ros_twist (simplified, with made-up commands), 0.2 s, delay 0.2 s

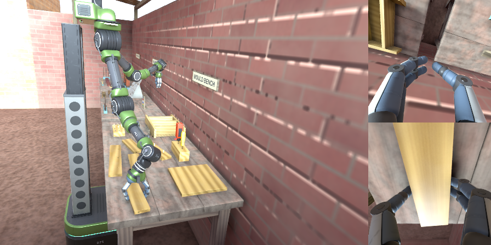R 177 -686 18, 0 0 -100, 100 9 0, 68, tips 0 -41 145, 12 44 146, -12 44 146. L 586 593 333, 0 0 -100, -18 98 0, 9, tips 0 13 145, 12 -12 147, -12 -12 146. Base. Camera 13 -1671 745, 35 88 -31, 94 -34 8

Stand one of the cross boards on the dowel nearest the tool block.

right_twist: {linear: {x: 0.040, y: 0.071, z: 0.085}, angular: {x: 0.10, y: 0.14, z: 0.55}}
right_gripper: {position: 0.053}
right_thumb: {thumb_x: 0.000, thumb_y: 0.000, thumb_z: 0.000}
right_index: {index_x: 0.000, index_y: 0.000, index_z: 0.000}
right_middle: {middle_x: 0.000, middle_y: 0.000, middle_z: 0.000}
left_twist: {linear: {x: 0.000, y: 0.000, z: 0.000}, angular: {x: 0.00, y: 0.00, z: 0.00}}
left_gripper: {position: 0.009}
left_thumb: {thumb_x: 0.000, thumb_y: 0.000, thumb_z: 0.000}
left_index: {index_x: 0.000, index_y: 0.000, index_z: 0.000}
left_middle: {middle_x: 0.000, middle_y: 0.000, middle_z: 0.000}
cmd_vel: {linear: {x: 0.000, y: 0.000}, angular: {z: 0.00}}
